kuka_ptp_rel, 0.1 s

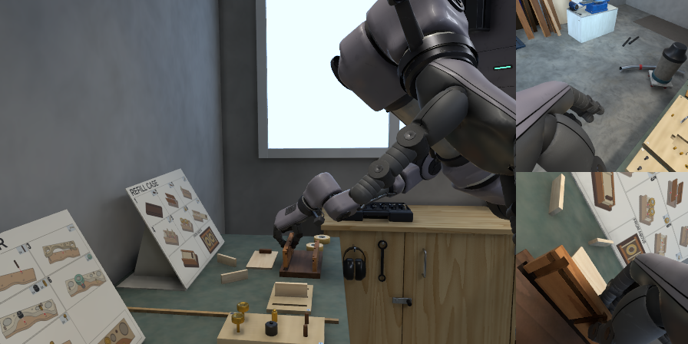R joints -27 18 103 -29 -62 44, 275 -473 60, -22 -37 -90, 86 -51 0, 6, tips 14 35 124, 21 56 126, 5 56 125, -12 42 56, -28 39 51. L joints 33 5 94 -35 -108 118, 572 420 366, 63 13 -77, 49 -84 25, 96, tips 15 12 123, 26 -105 124, 5 -106 125, -16 -106 122, -40 -102 103. Torso joints 668. Base. Camera 793 647 439, -35 -93 -13, -93 36 -2

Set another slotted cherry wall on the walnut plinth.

R: PTP_REL {A1 -0.10, A2 -0.48, A3 -0.41, A4 -1.35, A5 0.66, A6 0.69}
R: GRIP(0.0)
